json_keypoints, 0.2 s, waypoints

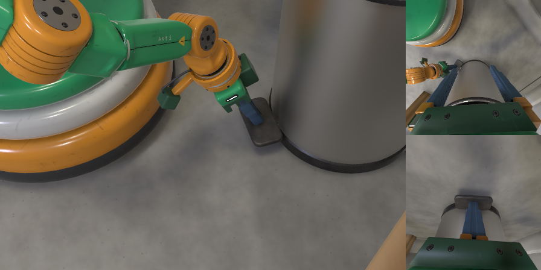R 349 104 54, 26 33 -91, -75 66 3, 0. L 259 234 330, 0 0 -100, 0 100 0, 80. Camera 563 -327 677, -35 46 -82, 83 56 -4
{"right": {"points": [316.9, 64.2, 163.1, 356.0, 97.6, 54.2, 341.0, 110.8, 54.7]}, "left": {"points": [259.7, 234.5, 449.7, 259.3, 284.3, 329.6, 259.4, 184.3, 329.8]}}

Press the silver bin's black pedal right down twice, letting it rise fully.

{"right": {"points": [316.9, 65.3, 171.5, 356.1, 97.4, 62.3, 340.9, 110.9, 62.7]}, "left": {"points": [260.3, 233.9, 450.1, 260.1, 283.8, 330.0, 260.2, 183.8, 330.1]}}
